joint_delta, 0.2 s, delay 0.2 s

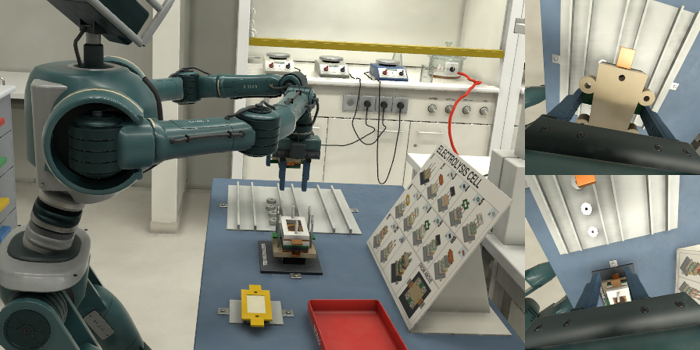R joints 90 -19 -86 47 87 -93 -17, 478 155 136, -1 0 -100, 99 -12 -1, 42. L joints 82 57 -76 87 -94 97 -68, 504 346 139, 0 -1 -100, 99 -13 0, 95. Torso joints 375. Base. Camera 128 -1343 619, 17 94 -29, 99 -16 5

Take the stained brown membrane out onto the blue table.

R481551492581491511530500 L491500500503495492502490 T510 B500500500
